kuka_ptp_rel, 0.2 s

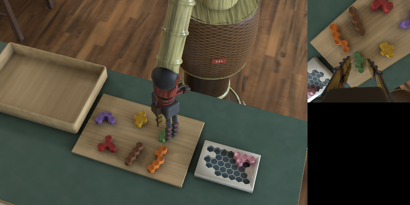R joints 25 40 6 103 1 31 32, 564 -248 62, 0 0 -100, -84 -54 0, 53. Torso joints 249. Camera 1428 -314 1350, -61 2 -80, 5 100 -1

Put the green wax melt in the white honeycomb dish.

PTP_REL {A1 -0.08, A2 0.20, A3 0.10, A4 -0.08, A5 -0.45, A6 -0.27, A7 0.20}
